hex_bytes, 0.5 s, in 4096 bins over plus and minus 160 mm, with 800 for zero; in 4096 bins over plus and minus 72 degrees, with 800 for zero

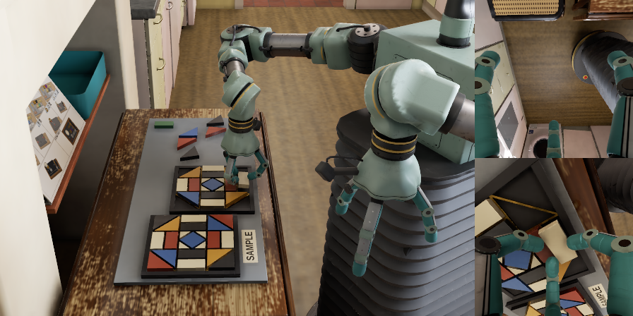R 15 805 1219, 0 100 1, 53 1 -85, 29, tips 0 -23 132, 23 13 133, -17 7 131. L 218 547 679, 0 100 0, -51 0 86, 142, tips 0 82 147, 71 -41 147, -71 -41 147. Base. Camera 1600, 1 52 85, 100 -1 0

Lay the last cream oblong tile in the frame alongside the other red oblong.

8017F380B800800800E60800800800800800800800800800800800800800800800000800800800800800800800800800800800800
